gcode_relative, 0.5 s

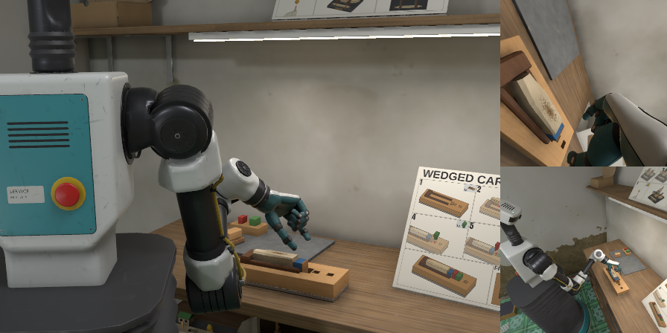R 424 -411 916, -33 -54 -77, 85 -52 0, 38, tips 15 11 124, 15 83 126, 7 44 74, -10 41 65, -22 40 58. Base. Camera -887 -271 1374, 98 -2 -21, -2 -100 -2

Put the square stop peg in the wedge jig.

G91 G1 X1.2 Y-10.8 Z5.0 A-0.4 B0.3 C-1.0 S38.3
M100 (little) -0.4 -1.1 0.8
